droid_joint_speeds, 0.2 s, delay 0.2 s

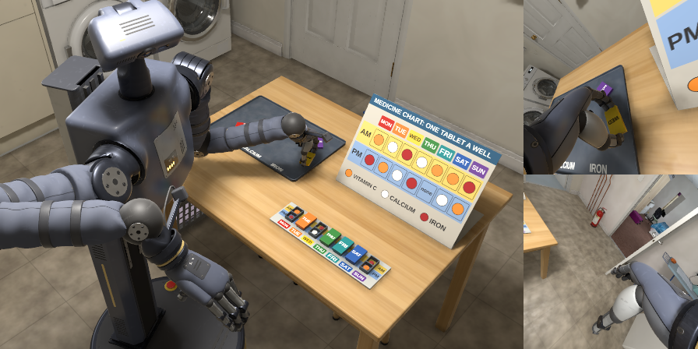R joints 35 122 -20 131 104 -53 31, 383 -379 390, 0 0 -100, 100 0 0, 96, tips 15 -12 123, 21 106 124, 4 106 125, -13 107 122, -28 104 102. L joints -12 17 20 120 -15 -99 65, 339 484 37, 0 0 -100, -10 -99 0, 54, tips 15 -12 124, 24 -81 126, 6 -81 125, -10 -41 57, -22 -41 52. Torso joints 683. Base. Camera 661 -912 1236, -24 70 -67, 95 33 0

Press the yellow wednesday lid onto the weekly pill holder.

[-0.01, 0.00, 0.01, 0.00, 0.00, 0.00, 0.00, 0.00, 0.000, 0.000, 0.000, 0.000, 0.000, 0.000, 0.000, 0.000, 0.000, 0.000, 0.000, 0.000, 0.000, 0.000, 0.000, -0.31, 0.29, -0.10, 0.28, 0.61, 0.45, -0.56, 0.59, 0.000, 0.000, 0.000, 0.000, 0.000, 0.000, 0.000, 0.000, 0.000, 0.001, -0.007, -0.005, 0.000, 0.000, 0.000, -0.001, 0.000, 0.000, 0.00]
